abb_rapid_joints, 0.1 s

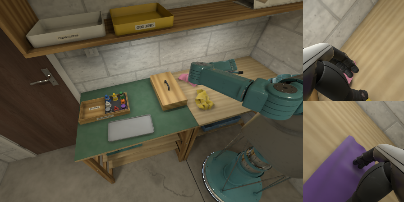R joints 29 56 -65 116 9 -58 70, 407 -244 814, 2 1 -100, 100 3 2, 96, tips 15 -10 122, 21 103 125, 4 105 125. L joints 84 26 -103 101 39 -62 78, 509 50 932, 1 0 -100, -97 25 -1, 39, tips 15 -20 124, 21 -74 126, 4 -74 126. Torso joints 362. Base. Camera -122 687 1609, 65 -14 -75, -28 -96 -6
T_ROB_R: MoveAbsJ [29.1,56.1,-65.0,115.9,8.9,-57.8,70.5], vmax, fine, tool0;
T_ROB_R: g_MoveTo 96.0;
T_ROB_R: Set_thumb [15.3,-9.7,122.4];
T_ROB_R: Set_index [21.2,103.2,125.1];
T_ROB_R: Set_middle [4.5,105.0,125.0];
T_ROB_L: MoveAbsJ [84.4,26.1,-102.7,101.5,39.0,-62.2,77.8], vmax, fine, tool0;
T_ROB_L: g_MoveTo 39.4;
T_ROB_L: Set_thumb [14.7,-19.7,124.4];
T_ROB_L: Set_index [21.5,-73.9,125.6];
T_ROB_L: Set_middle [4.0,-74.3,125.7];
Set_torso [362.3];
Set_base [0.0,0.0,0.0];

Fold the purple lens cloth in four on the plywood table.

T_ROB_R: MoveAbsJ [26.8,56.8,-64.1,117.6,6.9,-61.1,74.5], vmax, fine, tool0;
T_ROB_R: Set_thumb [15.4,-9.2,123.6];
T_ROB_R: Set_index [21.2,104.6,125.4];
T_ROB_R: Set_middle [4.1,102.3,125.3];
T_ROB_L: MoveAbsJ [84.4,26.0,-102.7,101.4,39.0,-62.3,77.8], vmax, fine, tool0;
T_ROB_L: Set_thumb [14.8,-19.9,124.4];
T_ROB_L: Set_index [21.4,-73.9,125.5];
T_ROB_L: Set_middle [4.1,-74.4,125.6];
Set_base [0.0,0.2,0.0];
